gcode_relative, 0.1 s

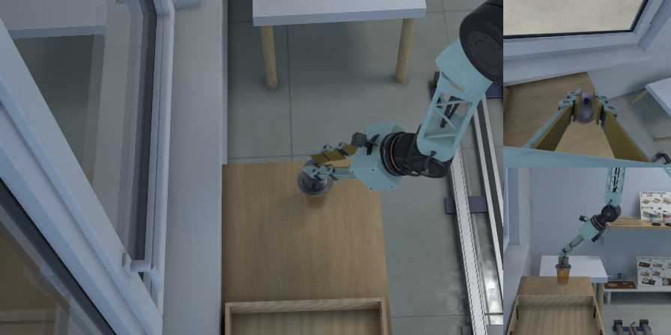R 607 -547 184, 65 -31 -70, -42 -91 0, 28. Camera 646 343 1870, 6 -46 -88, -100 1 -7

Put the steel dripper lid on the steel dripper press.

G91 G1 X-1.6 Y1.1 Z4.4
